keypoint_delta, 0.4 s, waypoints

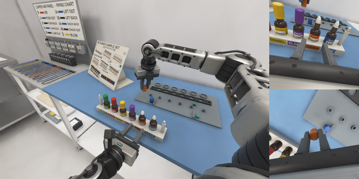R 54 307 496, -5 98 17, 95 0 30, 22. L 4 377 278, 50 17 85, 86 0 -51, 42. Base. Camera 423, 0 55 84, 100 0 0

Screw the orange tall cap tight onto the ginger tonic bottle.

R491475389519501501475501492 L500500500500501500500500500 B500500500
